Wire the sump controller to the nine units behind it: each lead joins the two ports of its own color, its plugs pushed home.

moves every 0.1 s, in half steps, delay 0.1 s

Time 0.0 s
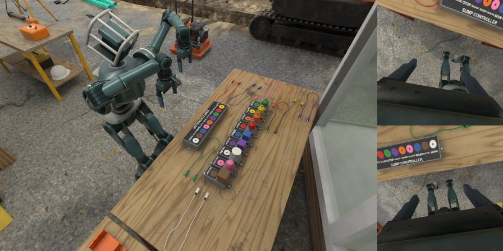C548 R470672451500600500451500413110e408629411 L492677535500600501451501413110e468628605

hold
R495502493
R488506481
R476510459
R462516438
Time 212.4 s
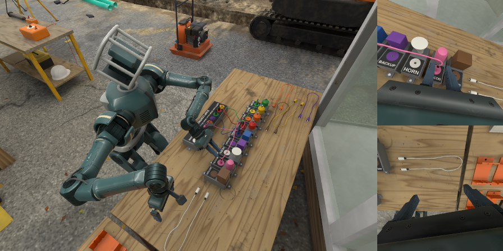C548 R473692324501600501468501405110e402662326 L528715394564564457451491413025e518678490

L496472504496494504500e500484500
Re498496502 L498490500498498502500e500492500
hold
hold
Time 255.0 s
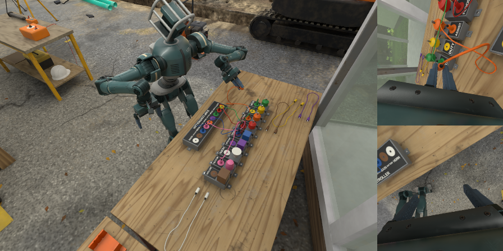C548 R445692433501600500424501435110e385661472 L576706509558560444443578524013e591693596

L423498388468480541500
L425500392470476541500
L424500396474474542500e434520399
L422502401476472542500e429516408
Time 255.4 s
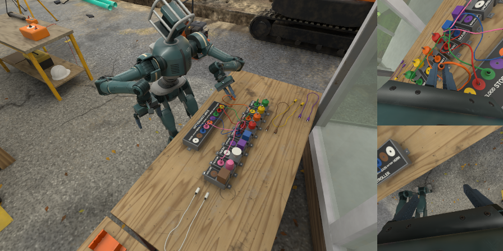C548 R445692433501600500424501435110e385661472 L559706485547562437419558498013e581701572

L411510423480474542500e427520424
L405524448484478543500
L406546474490480541500
L416566495494480538500
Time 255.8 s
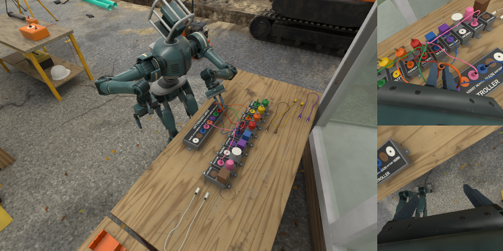C548 R445692433501600500424501435110e385661472 L540708468537567436407527475014e565705554

L439578504499478532500
L463578506503480526500
L483560504504486517500
L494536501503492508500
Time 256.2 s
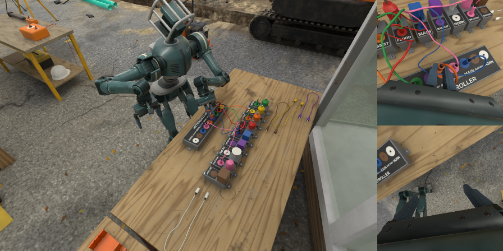C548 R445692433501600500424501435110e385661472 L526723468528575440408503460014e554716553

L498516500502496502500
hold
hold
hold
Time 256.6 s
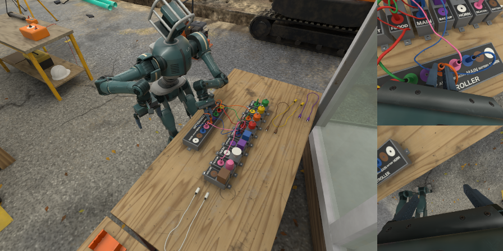C548 R445692433501600500424501435110e385661472 L525728468528577443410500456014e553719554

L496500500
L492500497
L490502497
L492502497498500500500
hold
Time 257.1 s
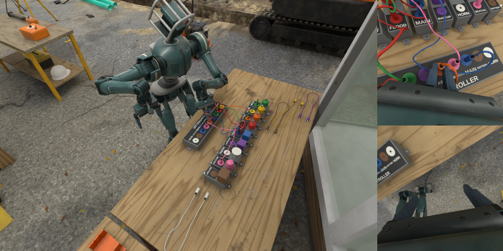C548 R445692433501600500424501435110e385661472 L524728468528577443410500456014e552719553

hold
hold
L505500488
L510498479
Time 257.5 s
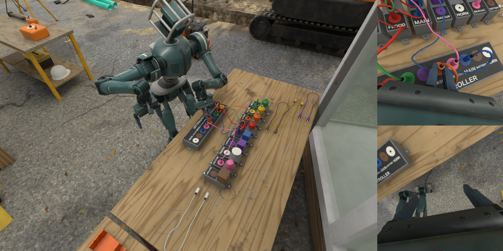C548 R445692433501600500424501435110e385661472 L524729468528576442410500456014e552719553

L506502484
L498506500
L492508517
L487504529e507506509
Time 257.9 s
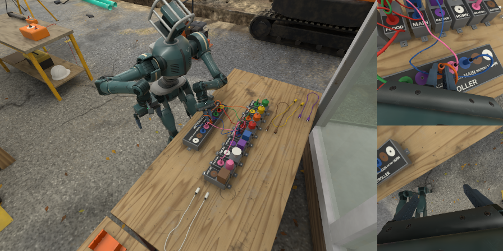C548 R445692433501600500424501435110e385661472 L524729465528576442410500456014e551718552

L482502534
L480502534
L485496525504500502500
L497494506
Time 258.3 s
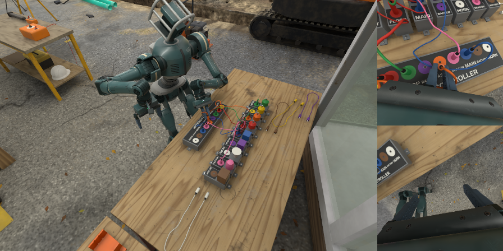C548 R445692433501600500424501435110e385661472 L521729472528576442410500456014e552720554

L505496488
L510500479
L512502479
L510502481
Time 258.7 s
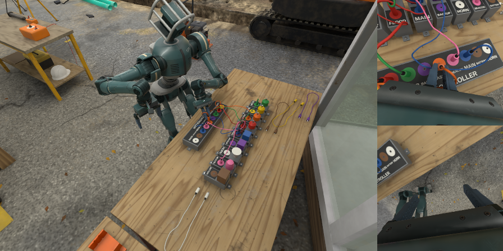C548 R445692433501600500424501435110e385661472 L522729470528577443410500456014e552720553

L505502488
hold
hold
hold
L502502500
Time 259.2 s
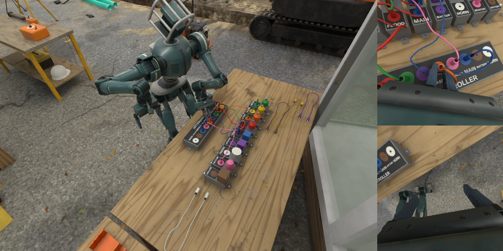C548 R445692433501600500424501435110e385661472 L523729468528577442410500456014e552719553

L502508500
L502514500
L500518502
L502524502
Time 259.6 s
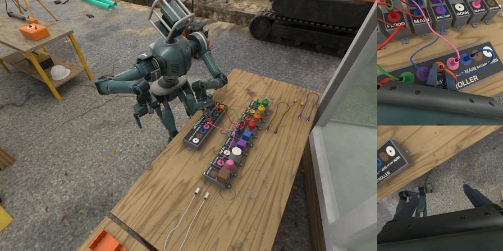C548 R445692433501600500424501435110e385661472 L523729468528576441410500456014e552719553

L502530500
L502536500
L502542500
L502546500
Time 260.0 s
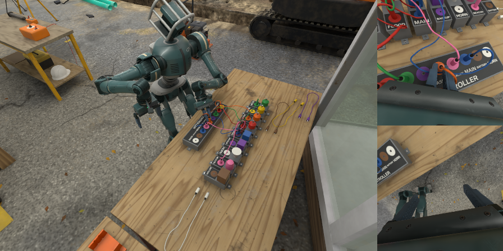C548 R445692433501600500424501435110e385661472 L523729468529574439410499456014e552720554

L502550500
L502550500
hold
L504544496
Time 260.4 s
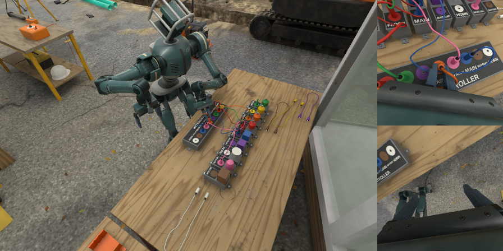C548 R445692434501600500424501435110e385661472 L523730468529573439410499456014e552721555

hold
hold
L505534494
L505522494
L505510494
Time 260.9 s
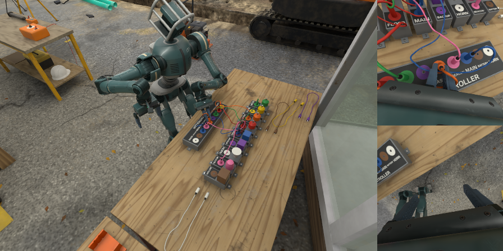C548 R445692434501600500424501435110e385661472 L523731468529574439410499456014e552721555

L505496492
L505486492
L500478498
L498484500
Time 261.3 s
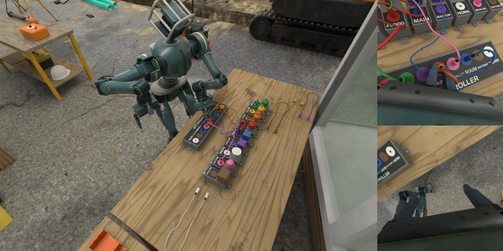C548 R445692433501600500424501435110e385661472 L524729467528577442410500456014e551719553

hold
hold
hold
L495502514
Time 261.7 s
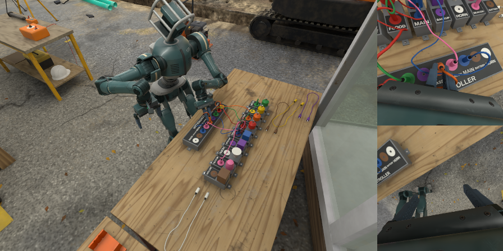C548 R445692433501600500424501435110e385661472 L524727467528577442410500456014e551718552

L490502523
L492506517
L500510504
L507508487
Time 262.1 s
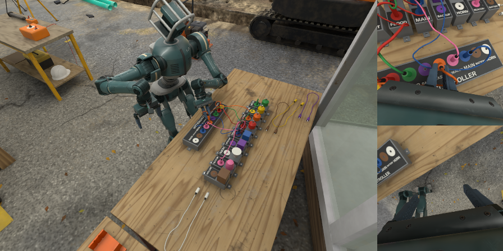C548 R445692433501600500424501435110e385661472 L522728470528577442410500456014e551720553

L513504473
L515500467
L515500467
L513498469
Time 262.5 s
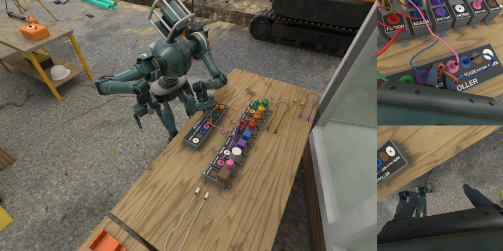C548 R445692433501600500424501435110e385661472 L525729465528577443410500456014e551719552

L511498475
L503494494
L495492514
L490496523
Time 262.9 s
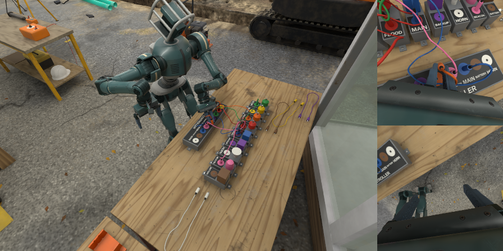C548 R445692433501600500424501435110e385661472 L526728462528577442410500456014e550717550

L487504525
L490506523e507506509
L492504519
L495502512
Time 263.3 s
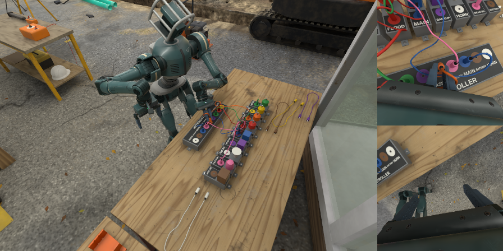C548 R445692433501600500424501435110e385661472 L524728467528577442410500456014e551718552

L498502504
hold
hold
L500502498
L500508498
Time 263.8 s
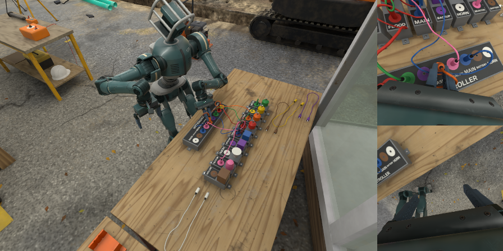C548 R445692433501600500424501435110e385661472 L524729468528577442410500456014e552719553

L498514498
L500516500
L500514500
L502516500
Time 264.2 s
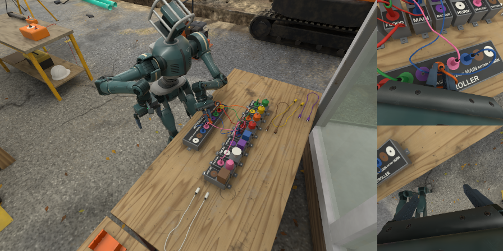C548 R445692433501600500424501435110e385661472 L523731467528576442410500456014e551720553

L502522500
L502528500
L502534500
L502540500
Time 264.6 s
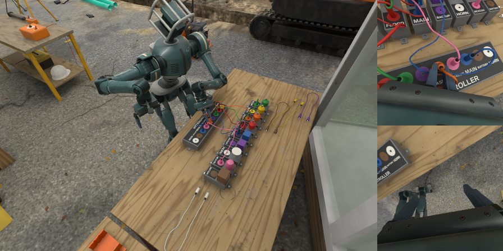C548 R445692433501600500424501435110e385661472 L523731467529575440410499456014e551720554

L502542500
hold
L504540498
hold
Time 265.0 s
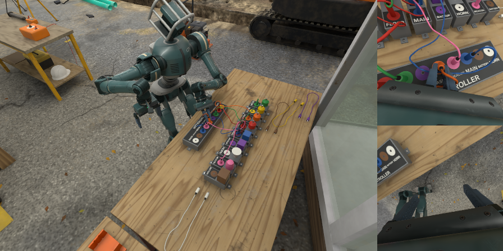C548 R445692434501600500424501435110e385661472 L523731468529574439410499456014e551721555

L504538496
L504532496
L504522496
L505508494
L503492494
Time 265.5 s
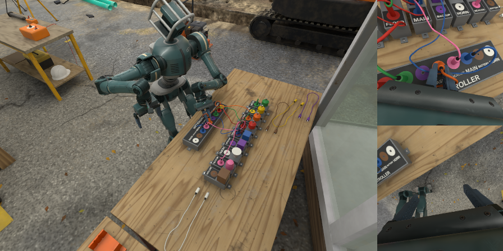C548 R445692433501600500424501435110e385661472 L523731468529575440410499456014e551721554

L503480494
L500470498
L500476500
hold
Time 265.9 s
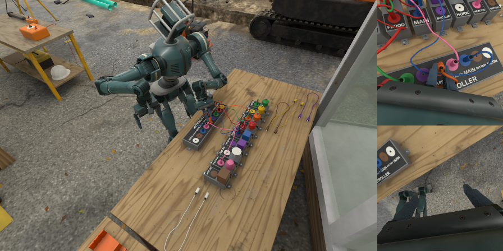C548 R445692433501600500424501435110e385661472 L524728467528577442410500456014e551719552

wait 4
L500502500
hold
hold
hold
L502502498510500505500
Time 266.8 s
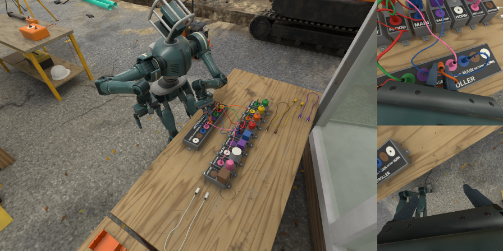C548 R445692433501600500424501435110e385661472 L524727467528577442410500456014e551718552

L503504494521500510500
L503504492529500515500
L503504494531500515500
L503504494532500517500e495452469
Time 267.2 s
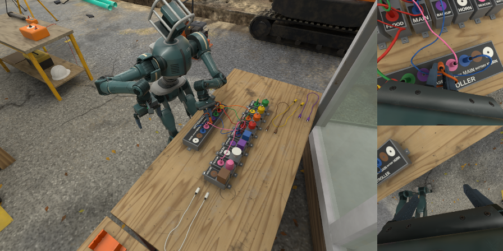C548 R445692433501600500424501435110e385661472 L524728466523585453410500456014e549715548

L505502492532498517500e503436468
L507500493532498517500e499436470
L504500496531498515500e492446477
L497504508519500510500
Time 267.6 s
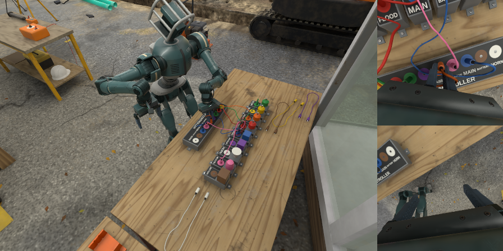C548 R445692433501600500424501435110e385661472 L525729464512596476410500456014e548703542

L492508519508500505500e510496503
L487508529e523502510
L485502533e527500513
L482502534502500500500e527496513
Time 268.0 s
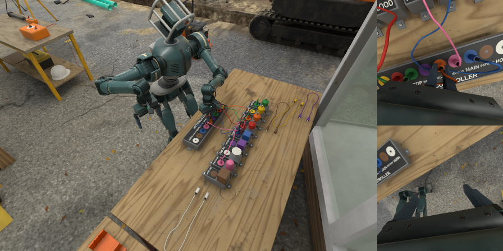C548 R445692433501600500424501435110e385661472 L524730467507599485410500456014e549700542

L484500535e525496513
L487498529e521494510
L490498521500500500500e516492506
L500496500e510480499
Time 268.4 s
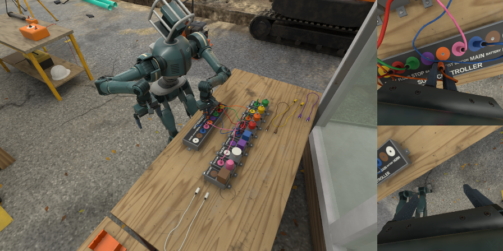C548 R445692433501600500424501435110e385661472 L520730475507599486410500456014e555699544

L508494481e503468492
L515496473e499468490
L513500473e495478491
L513502475e493488493
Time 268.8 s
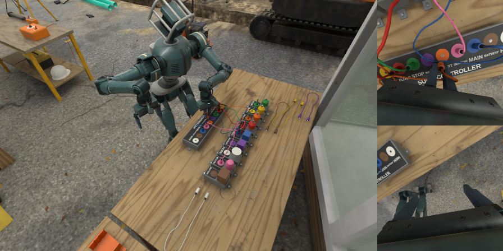C548 R445692433501600500424501435110e385661472 L521729473507599486410500456014e556694543

L510502479e491494493
Le494498495
L500500496
hold
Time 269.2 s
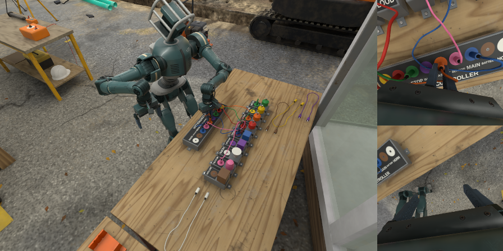C548 R445692433501600500424501435110e385661472 L523730469507599486410500456014e554692542

hold
hold
L500504500
L500508500
L502508500
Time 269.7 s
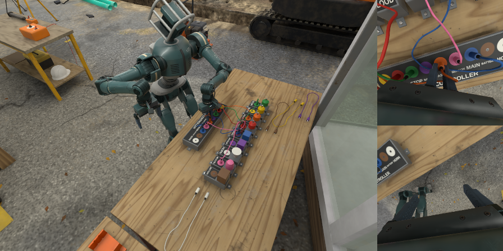C548 R445692433501600500424501435110e385661472 L523730468507599486410500456014e554692542

L502508500
L500508500
L500508500
hold
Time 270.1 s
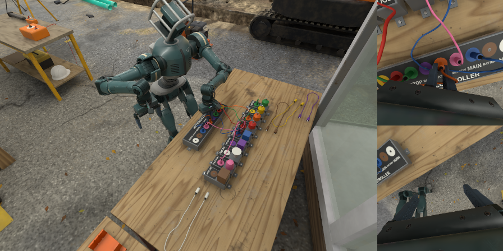C548 R445692433501600500424501435110e385661472 L523732469507599486410500457014e554693542

hold
L502508500
hold
L504506498
L504508500
L504508498
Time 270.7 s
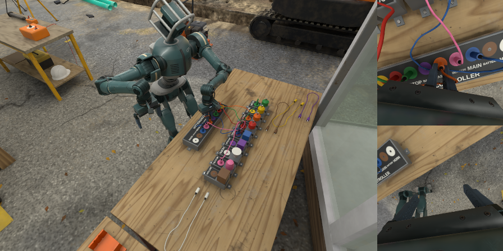C548 R445692433501600500424501435110e385661472 L523732469507599486410500457014e554693542

hold
L502508498
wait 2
L502508500
L502510500
L502512500
L502514500
L502516500
L502518500
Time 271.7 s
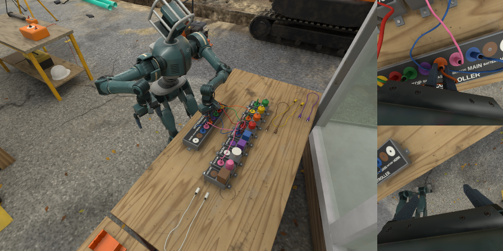C548 R445692433501600500424501435110e385661472 L523732469507599485410500456014e554694542

L502520500
L502522500
L502524500
L502526500
L502524500500498500500
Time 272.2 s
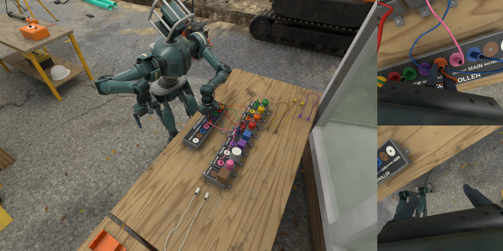C548 R445692433501600500424501435110e385661472 L523733469508599485410500456014e554694542

L502528500
L502532500502500500500
L502534500
L504538500504500500500
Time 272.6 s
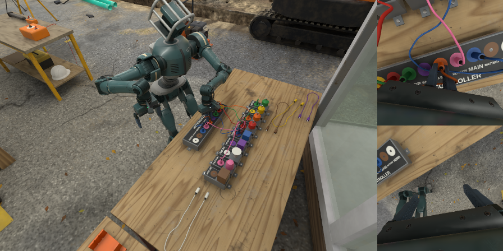C548 R445692433501600500424501435110e385661472 L523734469508598483410500456014e555695543

L504540500502500498500
L504544500
L506544501504498500500
L506546503504498500500
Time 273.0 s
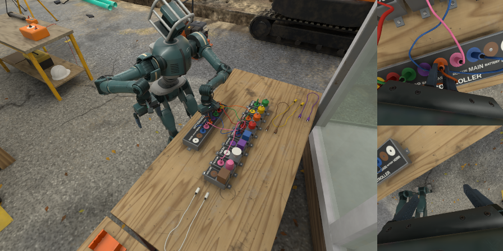C548 R445692434501600500424501435110e385661472 L523734469510598481410500456014e555695543

R503504494 L502504496500500500500
hold
hold
hold
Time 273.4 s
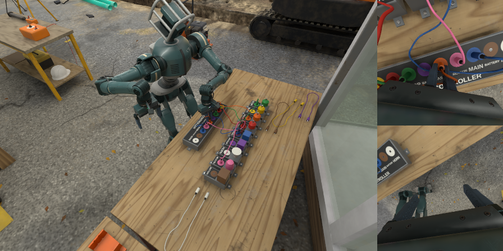C548 R445693433501600500424501435110e385662472 L523734469509598481410500456014e556696543

hold
hold
L502508496
L502514496
L502520496
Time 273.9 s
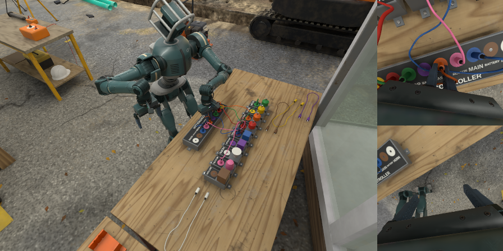C548 R445692433501600500424501435110e385661472 L523734469509598481410500456014e555695543

L502526496
L502528496
L502528496502500500500
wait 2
L502520496
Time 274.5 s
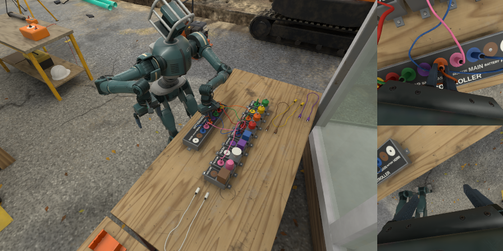C548 R445692433501600500424501435110e385661472 L523734469510597480410500456014e556696544

L502512496
L502506496
L502500496
hold
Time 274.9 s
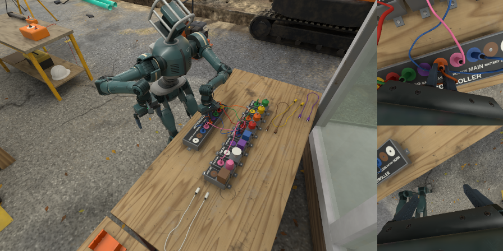C548 R445692433501600500424501435110e385661472 L523734469509598481410500456014e555696543

hold
L502498496
hold
hold
L500500500500500500500
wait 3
L500500500500500500511
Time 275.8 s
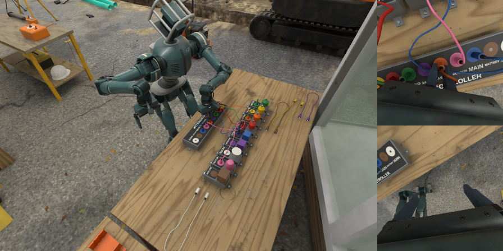C548 R445692433501600500424501435110e385661472 L523734469509598481410500456014e555696543

hold
hold
hold
L500494500
L500478498498498500500
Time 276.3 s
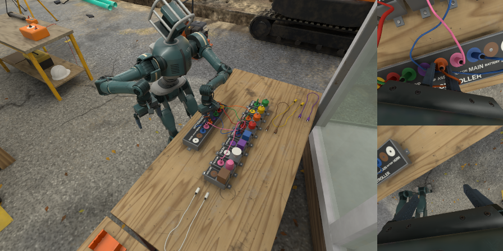C548 R445692433501600500424501435110e385661472 L523734469509598481410500456025e555696543

L498452500498494504500
L494418501497486508500
L494394503497480512500e507440493
L494384503497478514500e512420497
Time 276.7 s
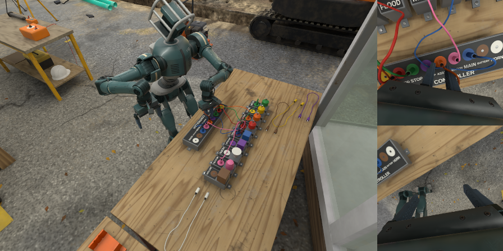C548 R445692433501600500424501435110e385661472 L523724469507598481413497451024e556692543

L496390504497478514500e510420499
Re500502500 L498426504497482510500e506444501
L500458500499488506500e504466504
L500482500500496504500e502480500
